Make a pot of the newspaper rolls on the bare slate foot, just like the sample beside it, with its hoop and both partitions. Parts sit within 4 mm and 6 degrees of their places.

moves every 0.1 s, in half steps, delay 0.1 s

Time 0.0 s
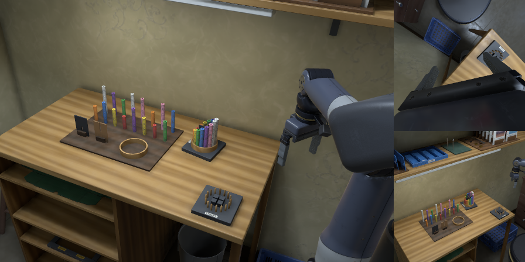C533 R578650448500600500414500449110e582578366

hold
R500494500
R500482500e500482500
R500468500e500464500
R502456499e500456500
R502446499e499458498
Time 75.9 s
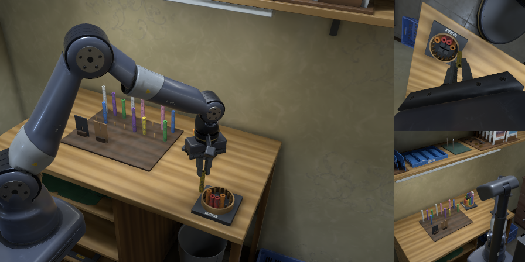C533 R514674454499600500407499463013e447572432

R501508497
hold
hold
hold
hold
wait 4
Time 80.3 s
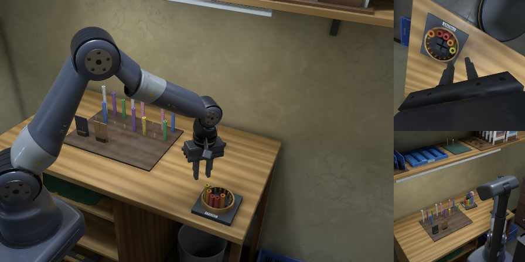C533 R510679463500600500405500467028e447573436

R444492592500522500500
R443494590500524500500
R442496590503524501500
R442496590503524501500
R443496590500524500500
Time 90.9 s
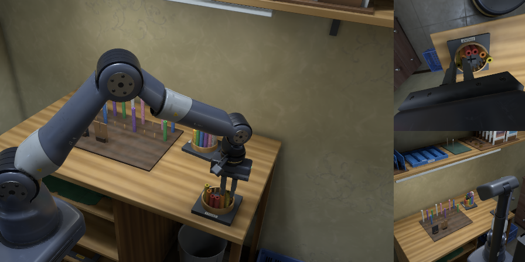C533 R531684447500600499404500529026e461584431

hold
R498498501
R497484503
R493470509
R475468529
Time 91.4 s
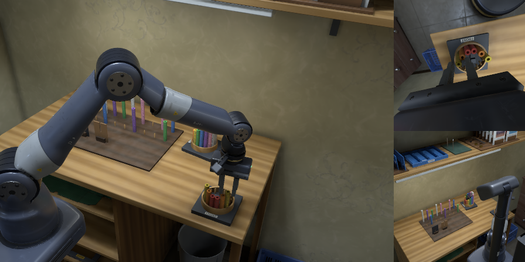C533 R531681448500600499404500529028e459582431

R457474554
R442482575
R435488584500498500500
R433490590
R432490588
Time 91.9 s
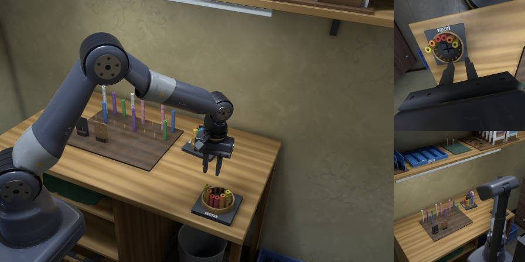C533 R517677466500600499404500528028e452577437

R432490588
R432490588501498502500
R432490588
R432490588502498499500
R433488585502498499500
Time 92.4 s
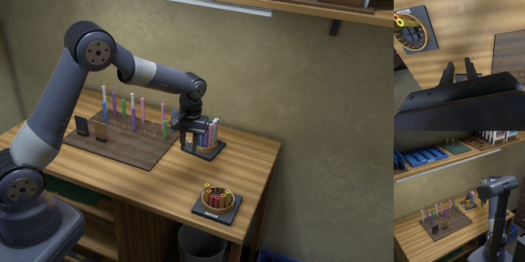C533 R499675490500600499404500527028e442574447

R431488586
R434490587501498502500
R432490588
R433490585
R433490585502498499500
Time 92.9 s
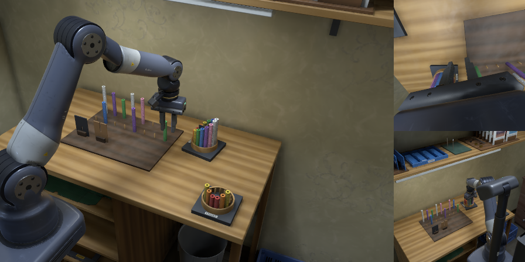C533 R479671517500600499403500526028e432574459

R432490588
R434490587500498500500
R434490587501498502500
R433490585
R431490586502498499500
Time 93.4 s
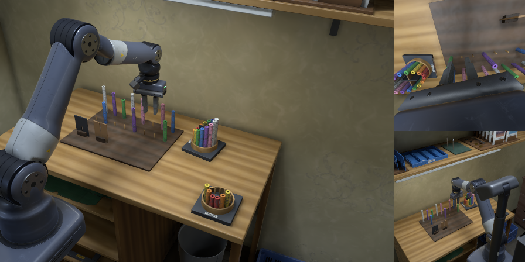C533 R460669541500600499403500524028e425580472

R433490585
R433490585500498500500
R435490584501498502500
R435490584503498501500
R435492584502498499500
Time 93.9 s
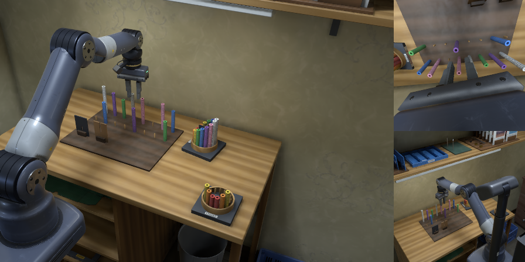C533 R442666565500600500402500522028e418593486

R438500577500498500500
R449514566
R468536543503498501500
R486552519
R497544503
